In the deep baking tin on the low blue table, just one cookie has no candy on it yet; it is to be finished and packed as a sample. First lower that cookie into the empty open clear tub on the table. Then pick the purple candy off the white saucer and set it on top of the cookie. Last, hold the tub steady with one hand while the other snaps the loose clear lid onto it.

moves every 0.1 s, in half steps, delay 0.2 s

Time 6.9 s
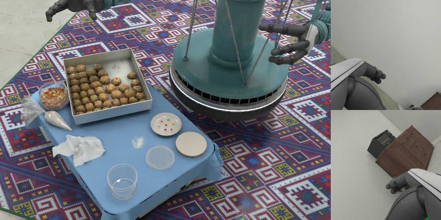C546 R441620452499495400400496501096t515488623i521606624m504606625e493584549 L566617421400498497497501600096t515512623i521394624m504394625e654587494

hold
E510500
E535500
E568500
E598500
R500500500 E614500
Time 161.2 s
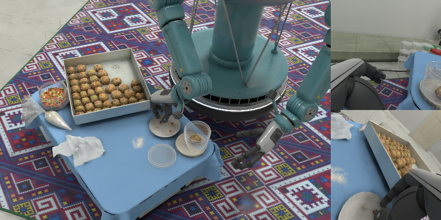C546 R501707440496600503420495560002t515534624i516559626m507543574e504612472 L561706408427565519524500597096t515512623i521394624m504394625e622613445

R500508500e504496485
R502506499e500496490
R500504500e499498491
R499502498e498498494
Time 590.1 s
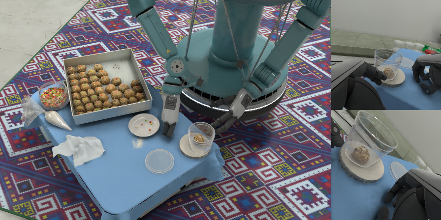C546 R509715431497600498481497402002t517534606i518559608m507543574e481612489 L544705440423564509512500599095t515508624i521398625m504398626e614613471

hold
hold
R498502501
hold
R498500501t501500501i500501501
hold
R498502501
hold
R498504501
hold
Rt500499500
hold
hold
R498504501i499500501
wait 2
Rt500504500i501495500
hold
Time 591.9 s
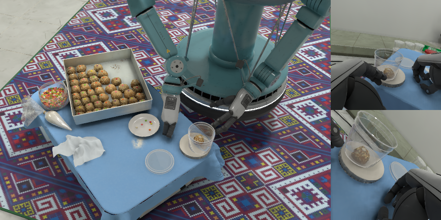C546 R509715431497600498481497402002t518534606i518559608m507543574e481612489 L544705440423564509512500599095t515508624i521398625m504398626e614613471

Rt500504500
Ri500496500
Rt500502500i500496500
Rt500497500i499500500
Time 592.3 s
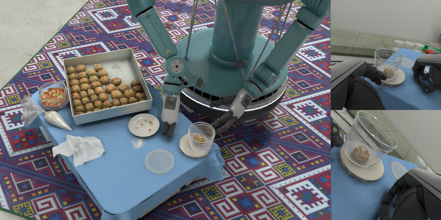C546 R509715431497600498481497402000t518538606i519555607m507543574e481612489 L544705440423564509512500599095t515508624i521398625m504398626e614613471

Rt500499499i500499499m500500499
Rm500500497
Rt500501500i500498500
Rm500500497
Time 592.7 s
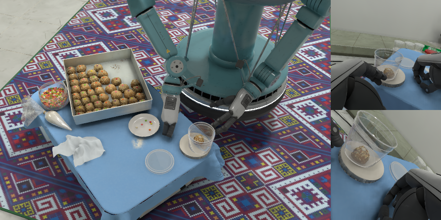C546 R509715431497600498480497402000t518537606i519554607m507543573e481612489 L544705440423564509512500599095t515508624i521398625m504398626e614613471

hold
hold
hold
Rm500500499
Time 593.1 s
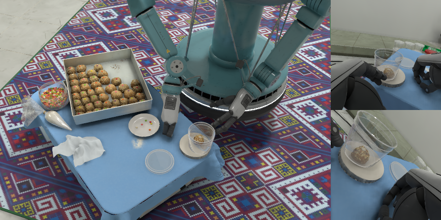C546 R509715431497600498480497402000t518537606i519553607m507543569e481612489 L544705440423564509512500599095t515508624i521398625m504398626e614613471

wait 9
R500500503
R500498503
R500496500
R500492500t500502499i500498499
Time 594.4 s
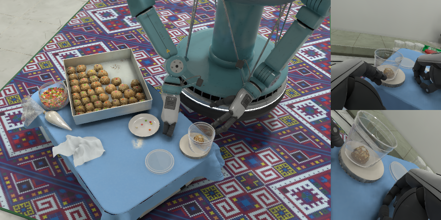C546 R509715431497600498481497402000t518537606i519553608m507543569e481612489 L544705440423564509512500599095t515508624i521398625m504398626e614613471

R500490500
R500488500
R500486500
R500488500
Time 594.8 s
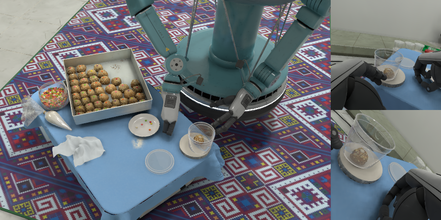C546 R509713431497600498481497402000t518537606i519553608m507543569e479612490 L544705440423564509512500599095t515508624i521398625m504398626e614613471

R500490500
R500494500
Re491498494
R500498500
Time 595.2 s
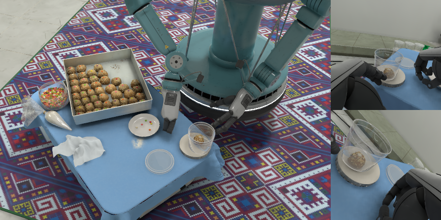C546 R509711431497600498481497402000t518537606i519553608m507543569e478611491 L544705440423564509512500599095t515508624i521398625m504398626e614613471

hold
hold
hold
R502502496
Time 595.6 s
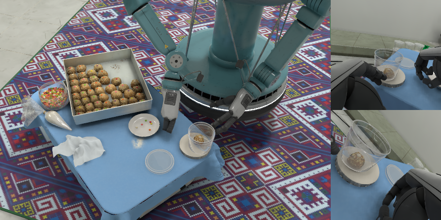C546 R509711431497600498481497402000t518537606i519553608m507543569e476611490 L544705440423564509512500599095t515508624i521398625m504398626e614613471

R505500494502502499500
R507500490502506499500
R509500486500508500500
R511500482500508500500
R515500479500510500500
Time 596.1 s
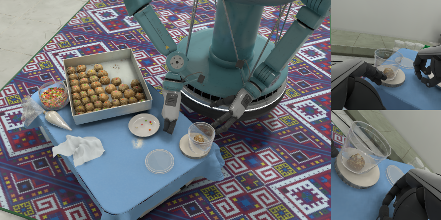C546 R510711430497600499478498402000t518537606i519553608m507543569e479612489 L544705440423564509512500599095t515508624i521398625m504398626e614613471

R516500478500512500500
R518500477500512500500
R515500477500512500500
R515500479500512500500
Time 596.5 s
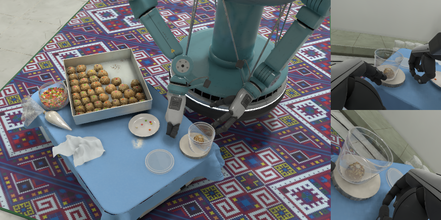C546 R513711425497600499471498404000t518537606i519553608m507543569e484613486 L544705440423564509512500599095t515508624i521398625m504398626e614613471

R513500481500510500500
R511500482500508500500
R508500487500506500500
R505500494
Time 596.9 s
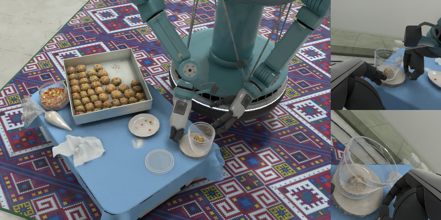C546 R516711421497600499463498407000t518537606i519553608m507543569e490614483 L544705440423564509512500599095t515508624i521398625m504398626e614613471

R503502498
R502504499
R500504500
hold
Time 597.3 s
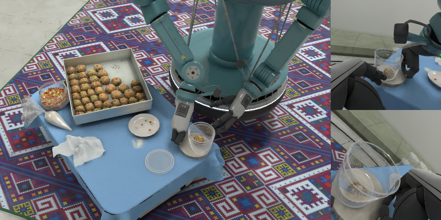C546 R517711420497600499461498408000t518537606i519553608m507543569e491614481 L544705440423564509512500599095t515508624i521398625m504398626e614613471

hold
R500500500
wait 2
R500504500
R498506501
hold
